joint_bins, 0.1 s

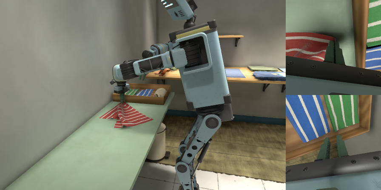R joints 101 65 -101 115 69 -68 -35, 465 -329 117, 27 0 -96, 96 -2 27, 18. L joints 90 7 -97 68 80 -77 36, 512 14 32, -1 1 -100, -45 -89 0, 2. Torso joints 484. Base. Camera -32 1307 548, 27 -91 -32, -96 -28 -3

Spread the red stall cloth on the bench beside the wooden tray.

128 128 128 128 128 128 128 42 128 127 128 126 128 128 127 0 128 128 128 128
